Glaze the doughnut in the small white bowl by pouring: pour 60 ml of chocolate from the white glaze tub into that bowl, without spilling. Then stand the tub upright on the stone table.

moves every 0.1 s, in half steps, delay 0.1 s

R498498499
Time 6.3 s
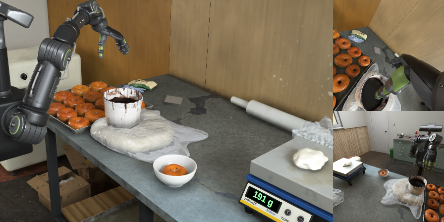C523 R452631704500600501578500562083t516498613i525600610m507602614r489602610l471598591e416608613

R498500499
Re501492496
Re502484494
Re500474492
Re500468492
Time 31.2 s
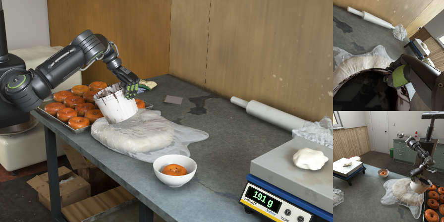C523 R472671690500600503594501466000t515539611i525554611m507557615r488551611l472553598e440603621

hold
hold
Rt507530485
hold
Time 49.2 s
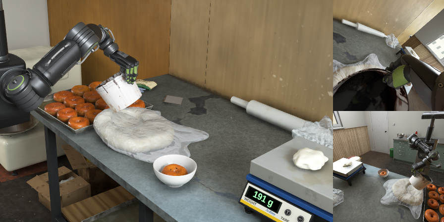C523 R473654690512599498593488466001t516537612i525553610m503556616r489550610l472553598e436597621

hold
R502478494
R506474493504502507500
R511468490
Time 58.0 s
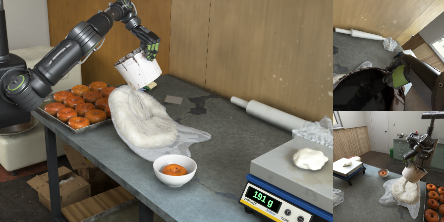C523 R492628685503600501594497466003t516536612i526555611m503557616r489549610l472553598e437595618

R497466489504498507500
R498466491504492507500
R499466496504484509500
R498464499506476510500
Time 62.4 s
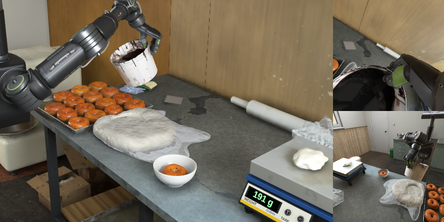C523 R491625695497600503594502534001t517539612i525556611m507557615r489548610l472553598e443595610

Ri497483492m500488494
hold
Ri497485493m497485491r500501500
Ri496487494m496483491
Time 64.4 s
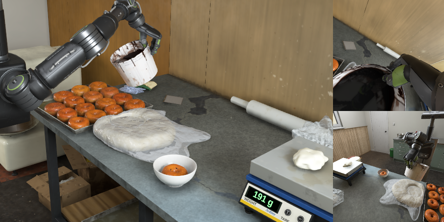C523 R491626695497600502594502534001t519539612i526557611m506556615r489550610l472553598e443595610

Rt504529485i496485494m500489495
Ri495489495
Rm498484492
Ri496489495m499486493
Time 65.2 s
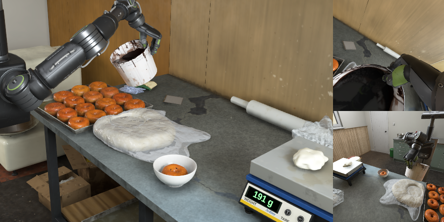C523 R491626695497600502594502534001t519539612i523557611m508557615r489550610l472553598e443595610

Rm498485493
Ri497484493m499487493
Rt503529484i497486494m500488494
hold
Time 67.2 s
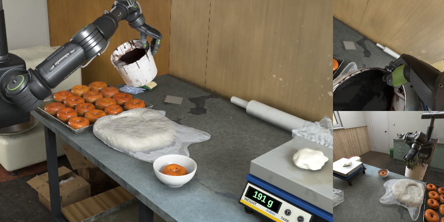C523 R491626695497600502594502534001t518540612i528556611m507558616r488551610l472553598e443595610

Rm500485493r500497499
Rt503527486i496485494m503492497
Ri496483493m502489495
Ri496485494m501488494
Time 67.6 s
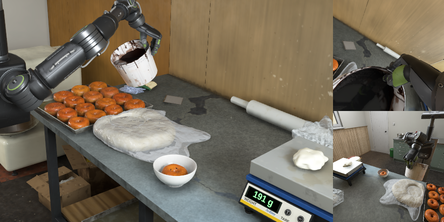C523 R491626695497600502594502534001t517540612i527556611m505557616r488550610l472553598e443595610

Ri496490496m500485493
Ri496492497m498484492r501496498
Rm499485493
Ri496489496m501487494
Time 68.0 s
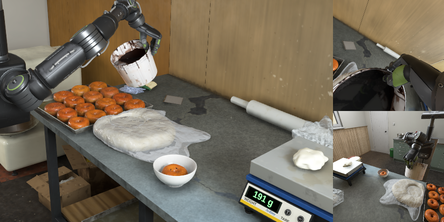C523 R491626695497600502594502534001t517539612i527556611m506557616r489550610l472553598e443595610

Ri496488495m498484492r500498499
Rm496481489r499499500
Rt503528485i496490496m496480489
Ri496488495m497483491
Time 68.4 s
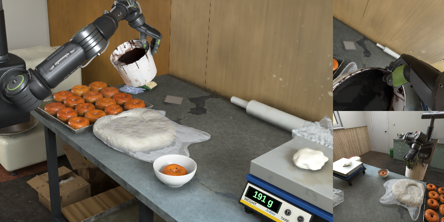C523 R491626695497600502594502534001t518539612i527556611m508557616r489550610l472553598e443595610

Rm499485493r500498499
hold
hold
Rm500488494
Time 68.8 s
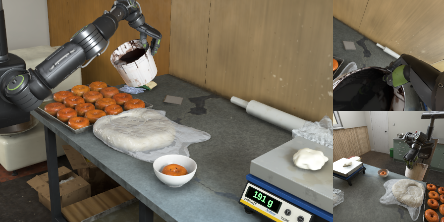C523 R491626695497600502594502534001t518539612i527556611m505557616r489549610l472553598e443595610

hold
Rm502490495r500499500
Ri496487495m504495498
Rm503493497
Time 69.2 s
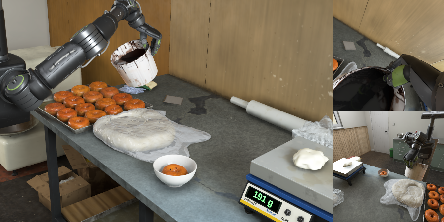C523 R491626695497600502594502534001t518540612i527556611m504557616r489550610l472553598e443595610

Rt503527486i496486494m500486494r500497499
Ri497483493m500485493
Ri497485493m500486493
Rt503528485i496493497m501490495r500497499
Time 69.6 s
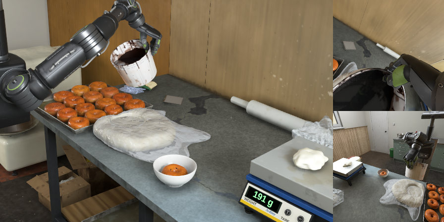C523 R491626695497600502594502534000t517539612i528554610m503556615r489550610l472553598e443595610

Ri496492497m503494497
Ri497489496m501489495r500496498
Rt503527486i496485494
Rm500485493
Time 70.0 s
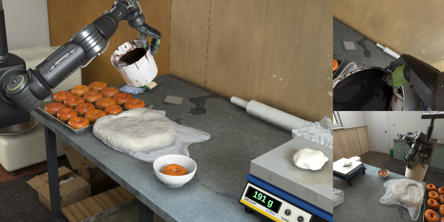C523 R491626695497600502594502534001t517540612i526557612m506558616r489550610l472553598e443595610

Ri495489496m499484492r500497499
Ri496488495m499486493
Ri497486494m502492496
Rt502527486i497483493m501489495
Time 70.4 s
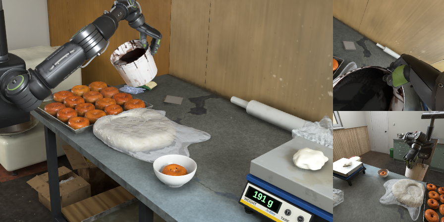C523 R491625694497600502594502534001t518539612i524556611m506557616r489549610l472553598e443595610

Ri498482492m498484492
Rm499486493
Ri497487495r499497499
Rt503528486i497489496m500487494
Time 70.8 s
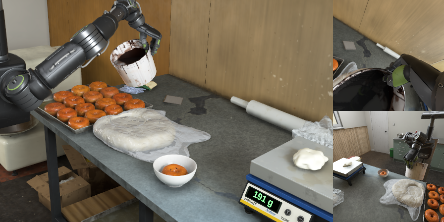C523 R491626695497600502594502534000t517539612i526554611m506556615r489550610l472553598e443595610

hold
Ri497491496m500488494r500494498
Ri497487494m504497498
hold
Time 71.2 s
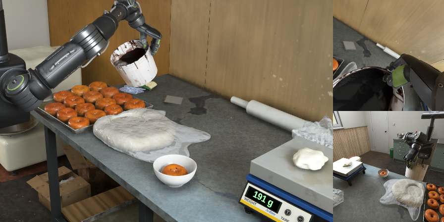C523 R491626695497600502594502534001t517539612i526556611m502555615r488548610l472553598e443595610

Rt502528486m504495498r500497499
Rt502527486i497484493m501489495
Rm500486493
hold
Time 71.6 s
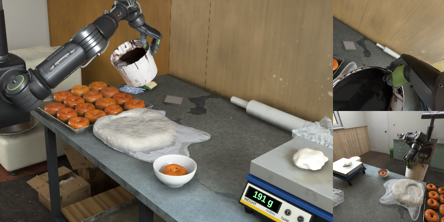C523 R491626695497600502594502534001t517539612i525557611m506557616r489549610l472553598e443595610

Ri497485494m501488495
Rm503495498
Rm502493497
Ri498484493m499486493
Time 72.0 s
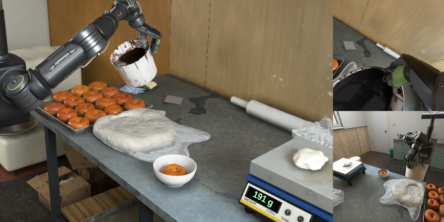C523 R491626695497600502594502534001t517539612i524556611m506557615r489548610l472553598e443595610

hold
Ri498483492m500488494
Rm501490495
Rt501527486i497485493m502492496
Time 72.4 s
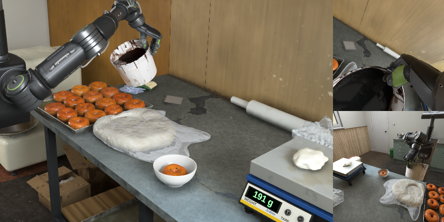C523 R491626695497600502594502534000t517539612i525556611m503555615r489548610l472553598e443595610

Ri497485493m503495498
Ri497487494m500488494
Rt502527487i496490496m499485493r500495498
hold
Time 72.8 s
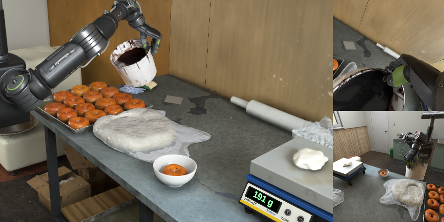C523 R491626695498600502594502534001t516539612i526555611m508557615r489550610l472553598e443595610

Ri497487494m497483491
Ri497486494m500489495r499498499
hold
Rt502528486i498484493
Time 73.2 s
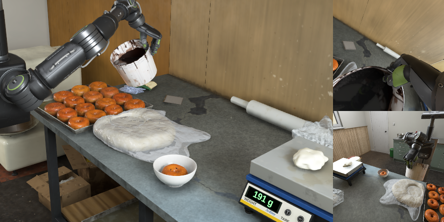C523 R491626695498600502594502534001t517539612i524556611m505556615r489547610l472553598e443595610

Ri499479490m501490495r500499499
Rm501491496
Ri498483492
Ri497488495m500490495
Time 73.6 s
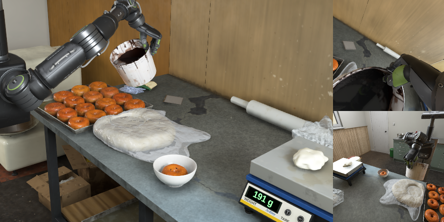C523 R491626695498600502594502534000t517538612i525554611m505555615r489546609l472553598e443595610

hold
Ri497488495m501492496
Ri495494498m502495498
hold
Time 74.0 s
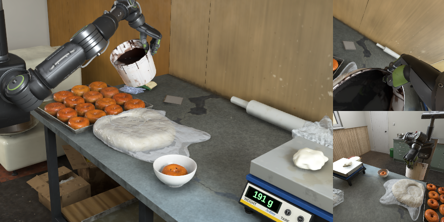C523 R491626695498600502594502534000t516538612i529554610m504555615r489548610l472553598e443595610

Rt503529485m501492496
Ri496488495m501490495
Ri496486494
hold
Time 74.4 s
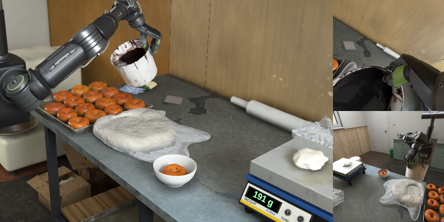C523 R491626695498600502594502534001t517539612i527556611m505556615r489547609l472553598e443595610

Ri495492497m498486493
hold
Rm497485492
Ri496488495
